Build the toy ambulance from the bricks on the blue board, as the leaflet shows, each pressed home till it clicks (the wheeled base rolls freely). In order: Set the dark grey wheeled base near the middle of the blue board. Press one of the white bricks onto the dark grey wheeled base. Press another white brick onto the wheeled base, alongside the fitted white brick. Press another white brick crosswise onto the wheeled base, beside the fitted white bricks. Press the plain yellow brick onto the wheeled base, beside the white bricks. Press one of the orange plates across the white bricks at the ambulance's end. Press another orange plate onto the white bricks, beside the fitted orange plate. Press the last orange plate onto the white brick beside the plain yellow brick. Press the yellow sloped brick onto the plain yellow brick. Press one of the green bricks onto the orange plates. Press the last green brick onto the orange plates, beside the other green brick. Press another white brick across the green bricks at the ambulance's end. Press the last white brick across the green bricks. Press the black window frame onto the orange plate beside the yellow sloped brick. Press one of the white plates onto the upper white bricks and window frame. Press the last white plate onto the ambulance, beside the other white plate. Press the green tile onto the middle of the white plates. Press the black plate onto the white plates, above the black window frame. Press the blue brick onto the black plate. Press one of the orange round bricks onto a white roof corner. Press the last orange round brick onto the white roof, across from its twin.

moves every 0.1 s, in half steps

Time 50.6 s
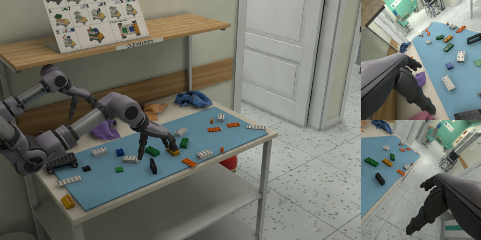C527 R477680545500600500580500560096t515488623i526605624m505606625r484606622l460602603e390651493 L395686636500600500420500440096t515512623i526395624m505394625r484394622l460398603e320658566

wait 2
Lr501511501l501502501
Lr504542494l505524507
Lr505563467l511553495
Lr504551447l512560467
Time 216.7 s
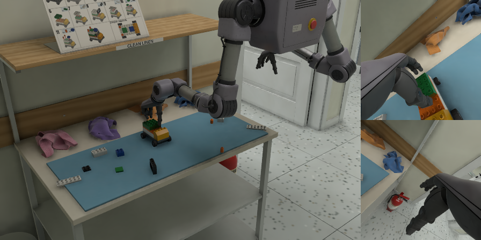C527 R612677746500600500440500580096t515488623i526605624m505606625r484606622l460602603e678652669 L468712671499600500559500419074t515497624i525409625m505409625r489460565l473463559e539660595

L453464467500502500500
L426474448500504500500
L411490440
L408502437500504500500
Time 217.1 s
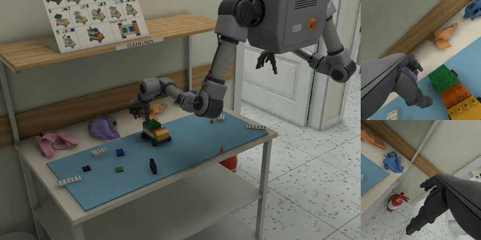C527 R612677746500600500440500580096t515488623i526605624m505606625r484606622l460602603e678652669 L455707662499600499557500418073t515497624i524409625m505409625r489460566l473463559e525655584

L406506437
L404510434500504500500
L408512437
L410518437500502500500
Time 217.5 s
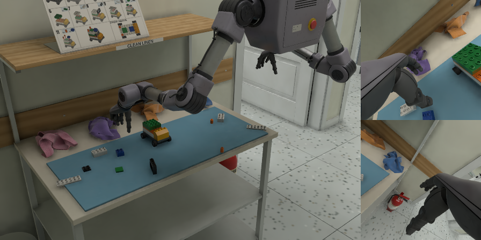C527 R612677746500600500440500580096t515488623i526605624m505606625r484606622l460602603e678652669 L433710648500600500555500417073t515497624i524409625m505409625r489460566l473463559e509646578

L409522439500504500500
L418526445
L429528453
L455530468500502500500
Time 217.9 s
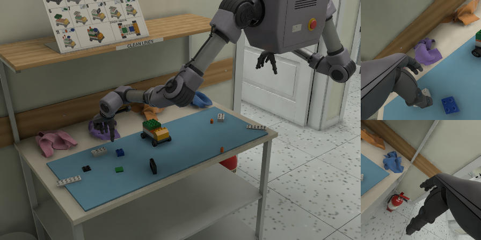C527 R612677746500600500440500580096t515488623i526605624m505606625r484606622l460602603e678652669 L418714638500600500553500415073t515497624i524409625m505409625r489460566l473463559e498640582

L471530479
L487522492
hold
hold
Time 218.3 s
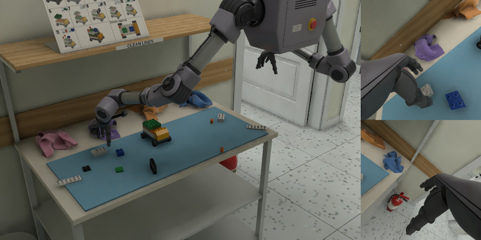C527 R612677746500600500440500580096t515488623i526605624m505606625r484606622l460602603e678652669 L414719636500600500553500415073t515497624i524409625m505409625r489460566l473463559e496640587

hold
B500503500
B500512500
B500526500
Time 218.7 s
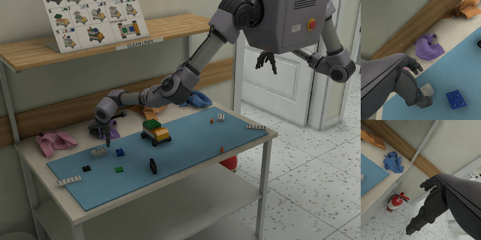C527 R610677745501600500440500580096t515488623i526605624m505606625r484606622l460602603e677652668 L413719634500600500553500415073t515497624i524409625m505409625r489460566l473463559e494640586

B501536500
B501536500
B500523500
hold
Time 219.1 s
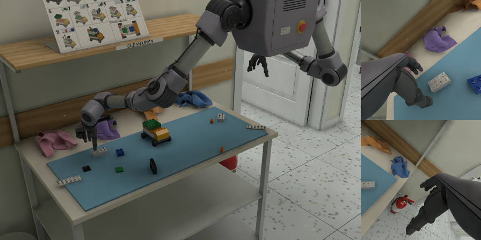C527 R599678736500600500440500580096t515488623i526605624m505606625r484606622l460602603e666652660 L401718626500600500553500415073t515497624i524409625m505409625r489460566l473463559e484640578

hold
hold
hold
hold
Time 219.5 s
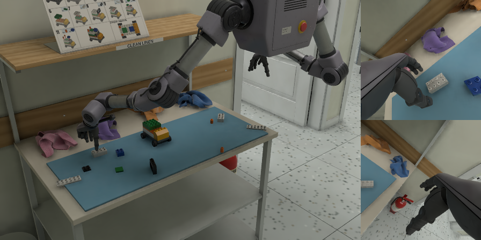C527 R600677737500600500440500580096t515488623i526605624m505606625r484606622l460602603e667652660 L403719627500600500553500415073t515497624i524409625m505409625r489460566l473463559e484640579

hold
hold
hold
L511508506t500497500i500502500m500502500
